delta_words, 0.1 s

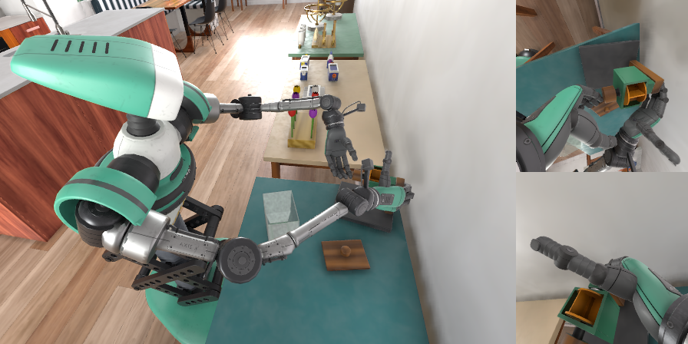R 367 623 568, 32 48 82, 93 0 -37, 63, tips 123 15 40, 21 93 125, 3 93 126, -13 92 122, -28 80 109. L 253 579 612, 17 15 -97, 1 -99 -15, 76, tips 15 -2 125, 21 -93 126, 4 -92 125, -12 -92 121, -27 -93 108. Base. Camera 1512, -5 69 72, 100 8 0

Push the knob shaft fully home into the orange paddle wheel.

R left 6 away 11 tipaway 1 ccw 1 tipleft 1 close 15t500500500i500484500m500484499r501486500l500500500 L right 6 up 4 near 5 tipnear 2 tipright 3 close 15t500499500i510512501m500501500l500500500 B500500500
